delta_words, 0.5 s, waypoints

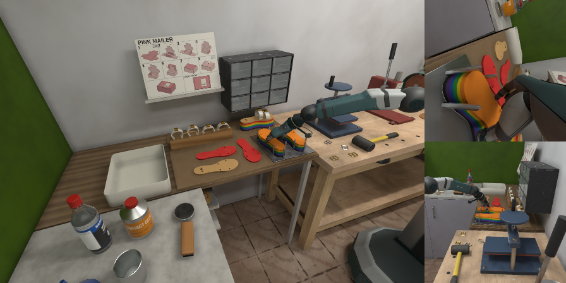R 298 613 936, -11 85 51, -98 0 -21, 45, tips 15 5 124, 15 88 125, 6 43 74. Base. Camera 1581, -3 54 84, 100 6 0

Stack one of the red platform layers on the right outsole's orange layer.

R right 35 up 41 near 27 tipnear 16 cw 16 tipright 2 open 24t500484499i500516499m500500500 B500500500
